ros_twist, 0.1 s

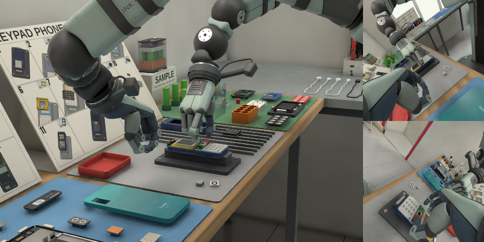R 440 62 49, -6 -2 -100, 0 100 -2, 22, tips 14 15 91, 14 63 92, 5 36 62, -8 34 55. L 475 213 67, -28 0 -96, 1 100 0, 0, tips 15 -33 90, 17 -42 91, 5 -36 58, -8 -35 51. Base. Camera 62 909 354, 43 -86 -28, -90 -44 -2

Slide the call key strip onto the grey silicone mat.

right_twist: {linear: {x: -0.001, y: -0.004, z: -0.033}, angular: {x: 0.00, y: 0.00, z: 0.00}}
right_gripper: {position: 0.022}
right_thumb: {thumb_x: 0.000, thumb_y: 0.000, thumb_z: 0.000}
right_index: {index_x: 0.000, index_y: 0.000, index_z: 0.000}
right_middle: {middle_x: 0.000, middle_y: 0.000, middle_z: 0.000}
right_ring: {ring_x: 0.000, ring_y: 0.000, ring_z: 0.000}
left_twist: {linear: {x: 0.000, y: 0.000, z: 0.000}, angular: {x: 0.00, y: 0.00, z: 0.00}}
left_gripper: {position: 0.000}
left_thumb: {thumb_x: 0.000, thumb_y: 0.000, thumb_z: 0.000}
left_index: {index_x: 0.000, index_y: 0.000, index_z: 0.000}
left_middle: {middle_x: 0.000, middle_y: 0.000, middle_z: 0.000}
left_ring: {ring_x: 0.000, ring_y: 0.000, ring_z: 0.000}
cmd_vel: {linear: {x: 0.000, y: 0.000}, angular: {z: 0.00}}
